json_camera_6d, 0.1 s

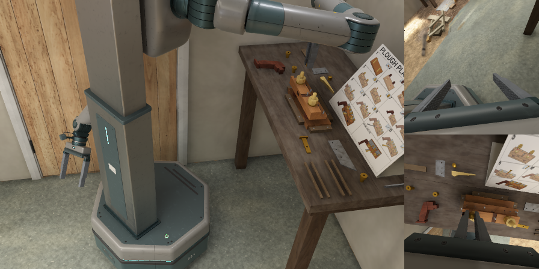R 419 -279 1636, -3 74 68, 16 67 -72, 17. L -593 208 1899, -21 98 7, -80 -21 57, 128. Base. Camera 1845, 3 -74 -67
{"right": {"position": [0.419, -0.279, 1.636], "rotation": [0.986, -0.091, 0.137, 0.162, 0.670, -0.724], "gripper": 0.017}, "left": {"position": [-0.593, 0.208, 1.899], "rotation": [-0.568, -0.066, -0.820, -0.796, -0.208, 0.568], "gripper": 0.128}, "base": [0.000, 0.000, 0.000]}

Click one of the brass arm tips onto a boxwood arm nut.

{"right": {"position": [0.397, -0.264, 1.627], "rotation": [0.986, -0.083, 0.144, 0.162, 0.668, -0.726], "gripper": 0.000}, "left": {"position": [-0.593, 0.207, 1.899], "rotation": [-0.568, -0.067, -0.820, -0.796, -0.207, 0.568], "gripper": 0.128}, "base": [0.000, 0.000, 0.000]}
